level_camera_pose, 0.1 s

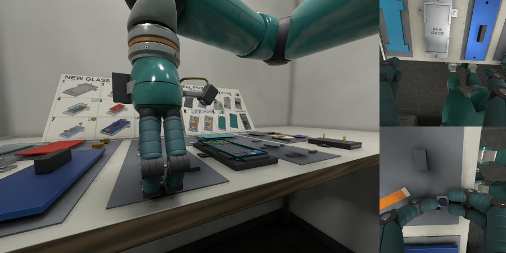R -41 86 159, 0 100 0, 37 -1 -93, 12, tips 0 -15 130, 12 14 131, -12 14 131. L -302 -127 85, 0 100 0, 93 0 36, 126, tips 0 75 145, 12 -74 147, -12 -74 147. Base. Camera 88, 0 8 100, 100 0 0
R490522290500600500537499407012t500500500i500500500m500500500 L424468271500600500593500536126t500500500i500500500m500500500 B500500500

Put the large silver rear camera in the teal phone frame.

R490521290500600500537499407010t500501498i500498498m500498498 L425468271
